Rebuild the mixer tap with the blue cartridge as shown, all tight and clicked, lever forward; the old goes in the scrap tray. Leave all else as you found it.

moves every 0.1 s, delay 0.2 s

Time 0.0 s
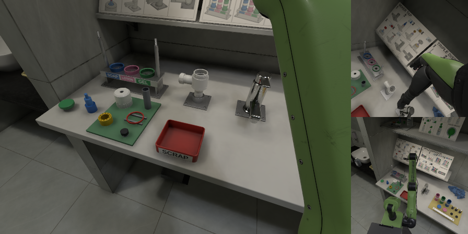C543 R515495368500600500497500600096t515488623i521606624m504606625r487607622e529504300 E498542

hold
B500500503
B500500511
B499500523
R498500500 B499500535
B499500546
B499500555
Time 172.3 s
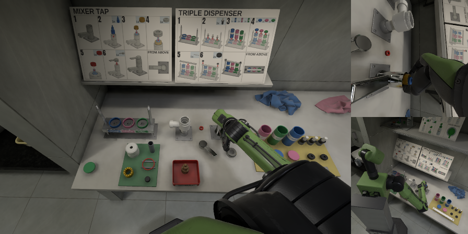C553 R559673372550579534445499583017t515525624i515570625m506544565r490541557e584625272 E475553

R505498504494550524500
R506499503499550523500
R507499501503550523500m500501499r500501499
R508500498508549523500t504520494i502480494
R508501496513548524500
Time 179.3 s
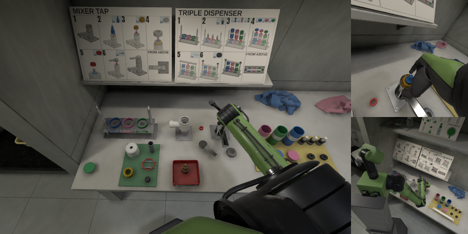C553 R560673372485597521582500558034t515513624i515581626m506543574r490540566e579626280 E475553

R501500499
hold
R499500500499499499500t500503500i500497500
R499500502493494494500t500504500i500496500
R498499503487487489500t501517498i502483498m500500498r500501498
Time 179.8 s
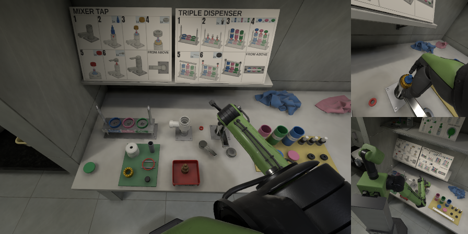C553 R560673372485597521582500558034t515513624i515580625m506543574r490540566e579626279 E475553

R497499504483474483500t500502500i500497500m500500501r500501500
R496499503482462478500i500503500m500500501
R496500501485454476500t499494501i499507501r500499501
R496501499490451477500i500504500
R496501497496449476500t500499500i500501500
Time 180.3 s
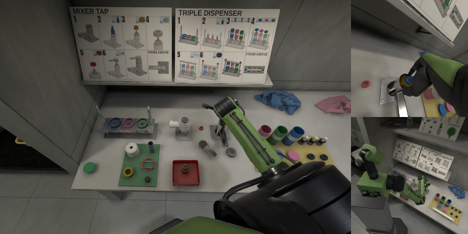C553 R560673372510599495550500587026t515518624i515575625m506543574r490541566e574627285 E475553

R496502497500449476500
R496502496504450476500
R497503494509451476500
R499504493513451478500
R501504493517452480500
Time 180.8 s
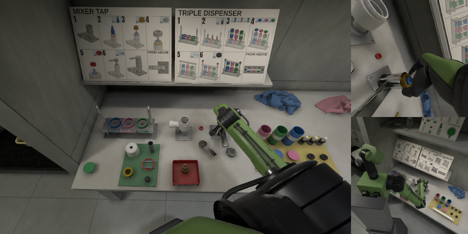C553 R560673372549585521461499592029t515517625i515577625m506543574r490540566e579626277 E475553

R502505494520455484500
R503505494521459487500t500501500
R503504495518470492500t500505500i500495500
R503502497511484496500
R501501498505494499500t500505500i500495500
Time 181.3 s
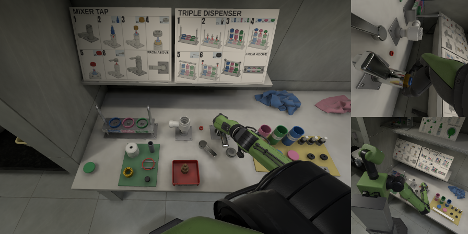C553 R559674372531553579407500537028t515517625i515577625m506543574r490540566e594618265 E475553

Rt500505500i500496500
R500499500500500500500i500495500
Rt501513497i501487497m500500498r500501498
R500500500t502519495i502481495m500500497r500500497
Rt501515496i502484496m500500497r500500497
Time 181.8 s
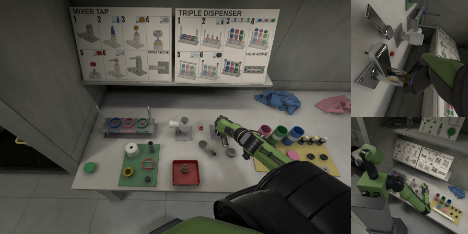C553 R560674371524547585404500528020t515523625i515572626m506543574r490540566e595617264 E475553

Rt502518495i503481495m500500497r500500497
Rt502521494i503478494m500500497r500500497
R499500500t502522494i503477493m500500497r500500497
R499499500497504501500m500500497r500500497
R498498501493510502500m500500497r500501497
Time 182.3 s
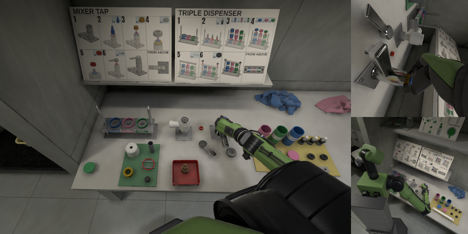C553 R560674371524547585404500528018t515525624i515570625m507544569r490540561e595617264 E475553

R497497503487520505500
R497497504483529509500t503526492i504475492m500500497r500501498
R498497505483535511500t504530489i504472490r500501498
R499497506484537512500t506535487i504469488m500501498
R501499507486538514500t506538485i504466486m500501498r500501499
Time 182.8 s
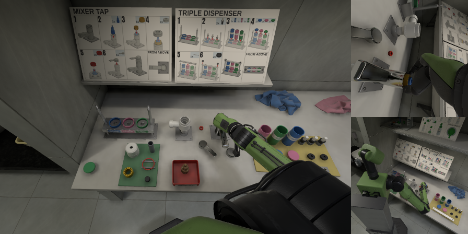C553 R559673372542565563418499557019t513523625i517569625m507544565r490541557e593619266 E475553

R503499509488538516500t507540482i505462483r500501499
R507498508490538517500t509542481i506462483m500501499
R506498505493538517500t511540484i506466486
R508499505495539517500t508536486i505470488
R510500504498539517500t507532488i503472489
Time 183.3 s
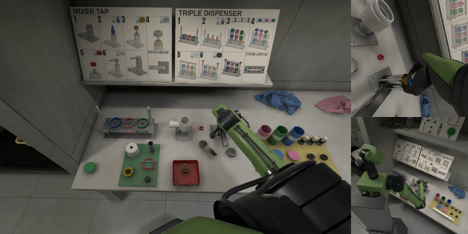C553 R558673372543589511477499597017t513525624i517567624m507545562r490543555e578627278 E475553

R514500503500539517500t501527490i503475491
R517501500503539517500t496515495i503482494
R517501496505539516500t494510497i500487496
R518501492507539516500t493499501i500493498
R517502489511537516500t493492503i499499500
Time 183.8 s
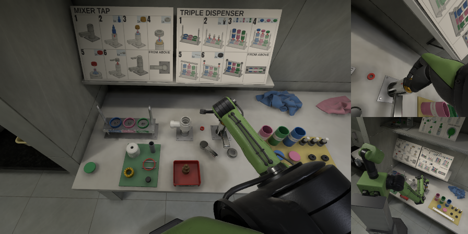C554 R558673373515599495538499593000t523544619i517558623m507545562r490543555e574627283 E475553

R517503487514533516500t494490503i498503501
R514505486514524514500t494490503i499504501
R512506486510514510500t494490502i498505501m500499502r500500502
R511506487505507505500t495495502i497501501m500499503r500499503
R508507490i497501501m500499504r500499504
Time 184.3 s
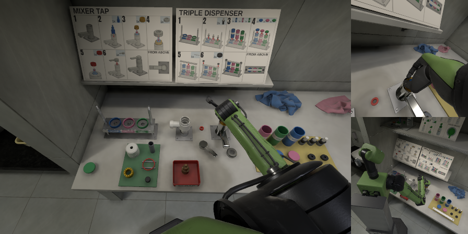C553 R559672374486597519579499561002t520536622i519560624m507545563r490543555e577626282 E475553

Rt497503500i498495499
Rt497503499i498496499
Rt497502499i499497499m500500501
R504510495t498497500i499502500m500500503r500499502
Rt498489501i499510501m500498504r500499505
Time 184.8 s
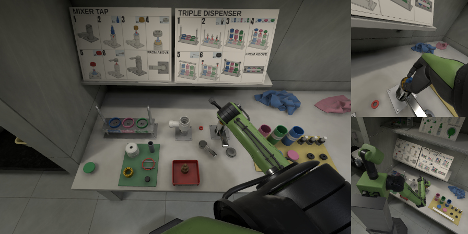C553 R560671374484596523581499558009t517530624i517564625m507544567r490542560e580625280 E475553

Rt497484501i498515501m500500506r500499505
R504509495t498483501i498517501m500500505r500499504
Rt499491500i497519501
Ri497518500
Ri499503500
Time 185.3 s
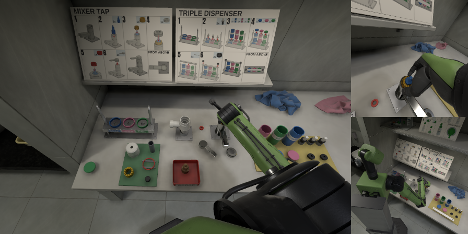C553 R561672372485597522582499557031t515514625i516576626m507543574r490540565e580625280 E475553

Ri500497500
Rt500501500i501495500
R499500500t500501500
hold
Ri500499500
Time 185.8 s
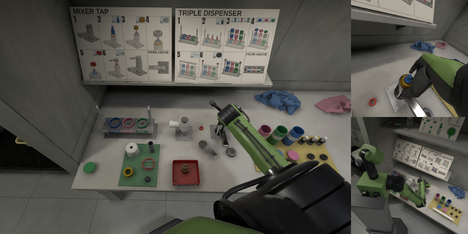C553 R561673372485597521582500558035t515513625i515581625m507543574r490540566e579626280 E475553

R500498500
R499491499500503500500
R499483499500506500500
R500477500500509500500
R500474500500510500500
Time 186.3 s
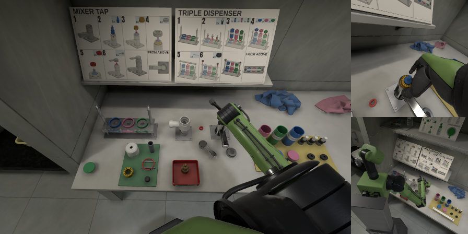C553 R560670372486597522584500554033t515513625i515580625m507543574r490540566e579625281 E475553

R500477500499508500500
R500483500499506500500
R500491499500503500500
R500497500500501500500
hold
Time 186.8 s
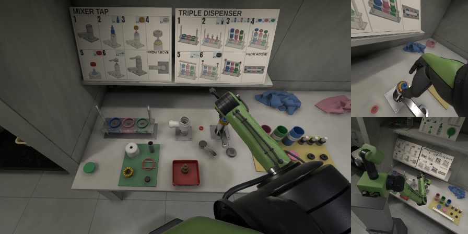C553 R560660372489597523590500543033t515513625i515580625m507543574r490540566e578624284 E475553

R500500500
hold
Rt500497500i501505501m499500505
Rt500489501i503513501m498506524
Rt500480500i505521500m498530544
Rt500479498i505517499m502554543
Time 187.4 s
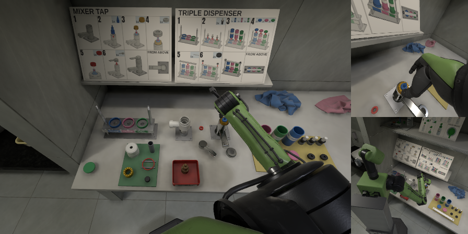C553 R560660372489597523590500543036t515512625i516583626m506543578r490540566e578624285 E475553

Rt500485497i503508498m502557526
Rm500536506
Rm500515499
Rm500505500
Rm500502500
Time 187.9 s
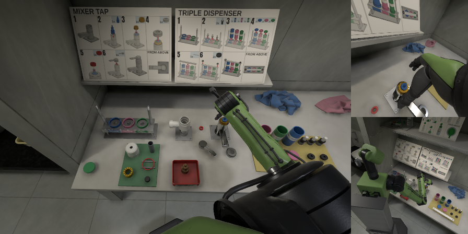C553 R560660372489597523590500543096t515488623i524605624m507603625r490540566e578624285 E475553

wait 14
R501506494500494498500t500513502i500488501m500492500
R503513487500488496500t500518502i500484501m500488500
R508522476497483493500t500516501i500486501m500488500
R512528467494481491500t500506500m500488500
R511532460492479491500t500504500i500496500m500495500
